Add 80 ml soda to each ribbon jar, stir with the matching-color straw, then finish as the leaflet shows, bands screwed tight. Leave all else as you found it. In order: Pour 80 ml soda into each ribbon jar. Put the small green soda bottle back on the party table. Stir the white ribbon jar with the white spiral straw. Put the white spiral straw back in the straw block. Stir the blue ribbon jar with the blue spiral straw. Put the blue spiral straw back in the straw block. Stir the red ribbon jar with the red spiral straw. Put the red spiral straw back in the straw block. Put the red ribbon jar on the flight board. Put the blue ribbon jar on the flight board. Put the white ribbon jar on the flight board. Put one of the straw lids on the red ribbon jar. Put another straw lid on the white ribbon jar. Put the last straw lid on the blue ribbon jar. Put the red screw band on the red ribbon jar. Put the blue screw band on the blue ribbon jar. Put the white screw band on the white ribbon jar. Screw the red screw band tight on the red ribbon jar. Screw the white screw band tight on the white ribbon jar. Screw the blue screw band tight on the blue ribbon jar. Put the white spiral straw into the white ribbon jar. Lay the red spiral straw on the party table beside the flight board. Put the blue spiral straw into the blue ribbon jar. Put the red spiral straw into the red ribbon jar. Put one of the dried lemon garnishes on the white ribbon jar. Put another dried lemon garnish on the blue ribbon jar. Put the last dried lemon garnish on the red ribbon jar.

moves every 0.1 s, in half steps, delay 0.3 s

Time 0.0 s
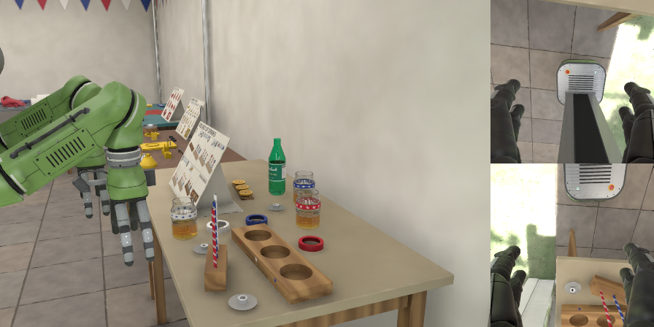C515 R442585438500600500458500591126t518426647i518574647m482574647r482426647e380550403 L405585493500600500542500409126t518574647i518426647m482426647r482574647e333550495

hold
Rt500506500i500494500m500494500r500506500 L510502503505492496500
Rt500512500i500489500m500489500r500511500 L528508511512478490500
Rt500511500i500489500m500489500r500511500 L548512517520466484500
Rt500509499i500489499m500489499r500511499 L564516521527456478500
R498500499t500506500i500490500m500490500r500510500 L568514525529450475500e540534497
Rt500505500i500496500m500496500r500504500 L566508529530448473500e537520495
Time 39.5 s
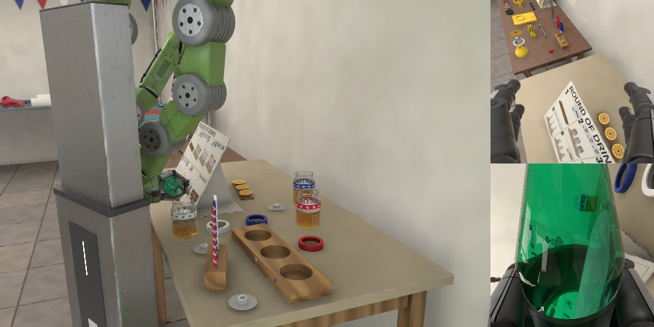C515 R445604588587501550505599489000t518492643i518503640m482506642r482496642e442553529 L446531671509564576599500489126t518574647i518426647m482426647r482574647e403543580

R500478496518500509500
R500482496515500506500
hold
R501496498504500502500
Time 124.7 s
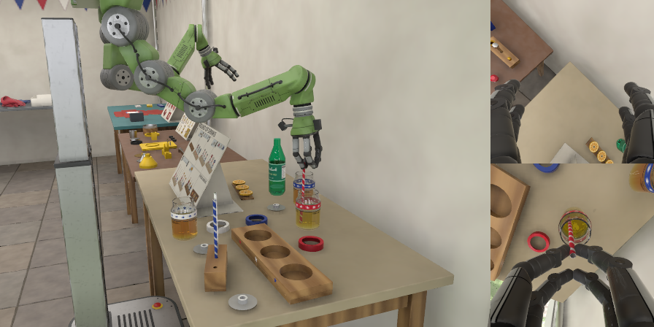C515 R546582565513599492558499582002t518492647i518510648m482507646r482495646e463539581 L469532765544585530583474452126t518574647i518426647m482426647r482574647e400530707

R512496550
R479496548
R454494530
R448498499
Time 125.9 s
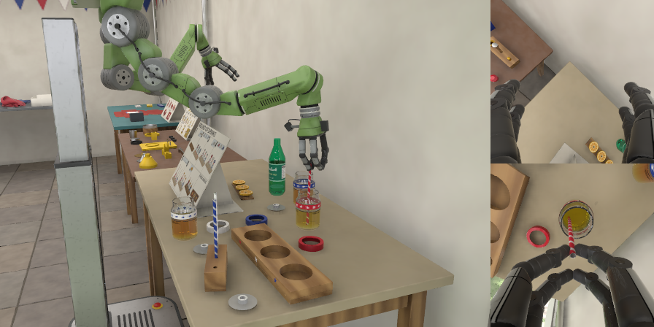C515 R551583562511599493558499582002t518492647i518510648m482507646r482495646e467535579 L470532764544585530583474452126t518574647i518426647m482426647r482574647e401530707

R455496533
R448498499
R455498469
R483500452
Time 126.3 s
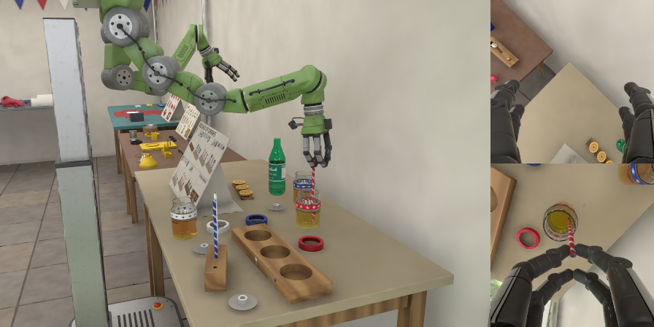C515 R552583571512599492558499582002t518492647i518510648m482507646r482495646e470533583 L470532765544585530583474452126t518574647i518426647m482426647r482574647e400530707

R513502450
R540500472
R550498500
R536496531
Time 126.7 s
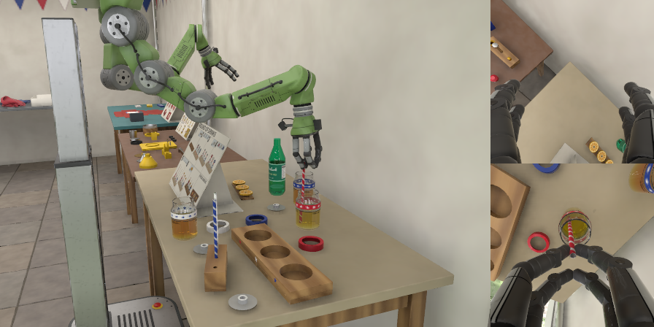C515 R546583565512599493558499582002t518492647i518510648m482507646r482495646e463539581 L470532765544585530583474452126t518574647i518426647m482426647r482574647e401530707

R512496550
R481496549
R456494531
R448498499
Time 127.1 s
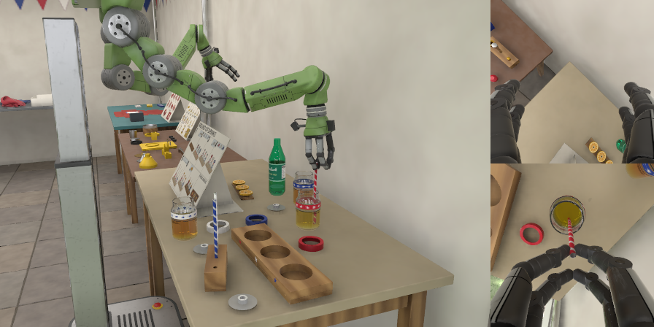C515 R555583566511599493558500582002t518492647i518510648m482507646r482495646e471532580 L470532764544585530583474451126t518574647i518426647m482426647r482574647e401530707

R456500472
R486500458
R515500463
R526498489
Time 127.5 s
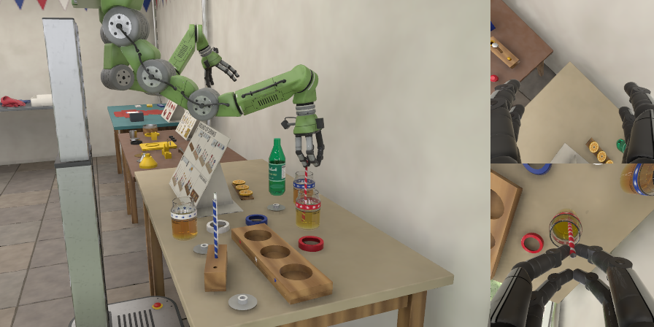C515 R546582570512599492558499582002t518492647i518510648m482507646r482495646e465538583 L470532765544585530583474452126t518574647i518426647m482426647r482574647e400530707

R519500515
R507498517
hold
hold
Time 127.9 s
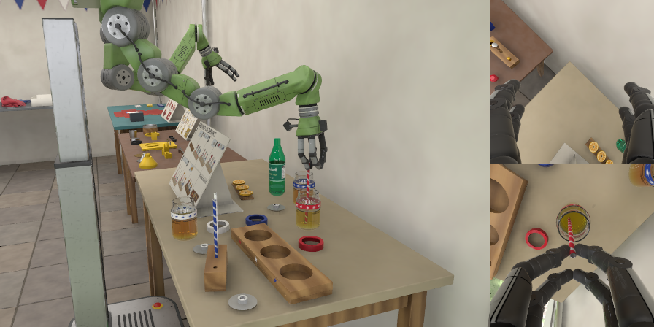C515 R549583565512599493558499582002t518492647i518510648m482507646r482495646e466536580 L470532764544585530583474451126t518574647i518426647m482426647r482574647e401530707

hold
R498498499
hold
hold
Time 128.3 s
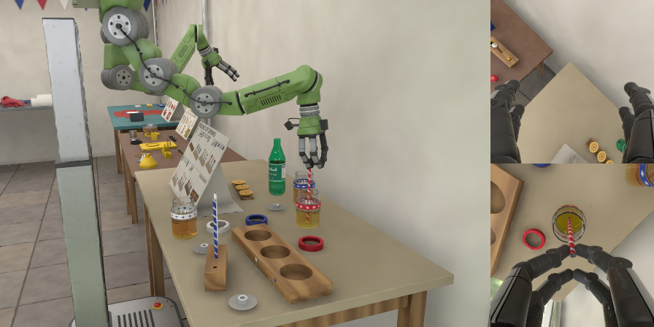C515 R550583567512599492558499582002t518492647i518510648m482507646r482495646e467536581 L470532765544585530583474452126t518574647i518426647m482426647r482574647e400530707

R500498500
hold
R497498501
hold
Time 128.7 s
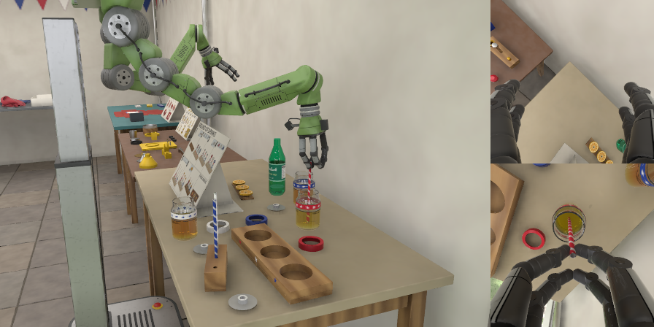C515 R550583567512599493558499582002t518492647i518510648m482507646r482495646e467535581 L470532765544585530583474452126t518574647i518426647m482426647r482574647e401530707

hold
R498472499
R498444499t501507497i500488495
R497416501
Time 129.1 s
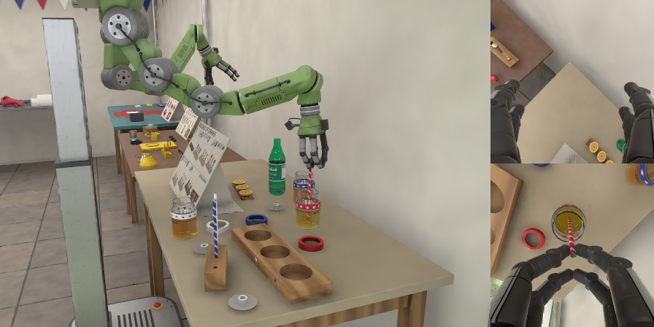C515 R550583567512599493558499582002t518492647i518510648m482507646r482495646e467535581 L470532765544585530583474452126t518574647i518426647m482426647r482574647e400530707

R496402500
R494400494
R487412486
R472440467499502502500
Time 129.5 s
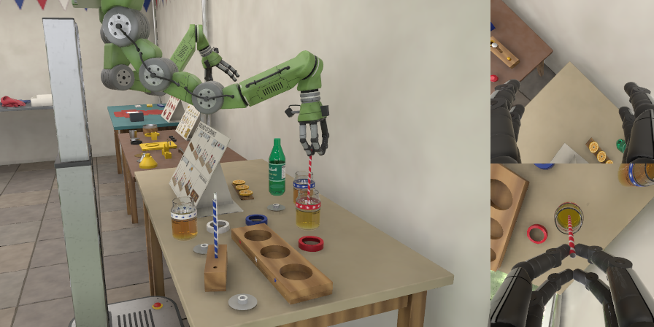C515 R550570567512599493558499582002t519491647i518510648m482507646r482495646e469532581 L470532765544585530583474452126t518574647i518426647m482426647r482574647e401530707

R457468445500504500500
R443492429502506501500
R437506419502508501500
R433512414502508501500
